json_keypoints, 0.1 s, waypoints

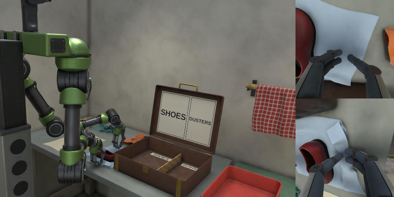R 397 -55 798, 29 0 -96, -96 1 -29, 3, tips 0 -13 145, 12 8 145, -12 8 145. L 605 -21 822, 0 0 -100, 100 0 0, 13, tips 0 15 145, 12 -15 147, -12 -14 146. Base. Camera -603 -1075 1532, 80 56 -23, 58 -81 5
{"right": {"points": [362.1, -54.6, 912.4, 407.9, -54.6, 800.9, 385.6, -54.5, 794.2], "thumb": [0.0, -12.6, 144.9], "index": [11.5, 8.0, 144.8], "middle": [-11.5, 7.6, 144.8]}, "left": {"points": [605.0, -20.9, 941.8, 621.1, -21.0, 821.8, 588.5, -21.0, 821.9], "thumb": [0.0, 15.2, 145.3], "index": [11.5, -14.5, 146.6], "middle": [-11.5, -14.5, 146.4]}, "base": [0.0, 0.0, 0.000]}

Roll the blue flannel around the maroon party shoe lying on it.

{"right": {"points": [363.3, -54.2, 910.0, 409.7, -54.6, 798.5, 384.4, -54.5, 791.1], "thumb": [0.0, -13.1, 145.1], "index": [11.5, 10.9, 146.4], "middle": [-11.5, 10.5, 146.2]}, "left": {"points": [604.4, -33.2, 924.4, 621.3, -32.6, 804.5, 588.7, -32.6, 804.4], "thumb": [0.0, 15.9, 145.1], "index": [11.5, -14.7, 146.8], "middle": [-11.5, -14.5, 146.8]}, "base": [-0.3, -0.4, -0.001]}
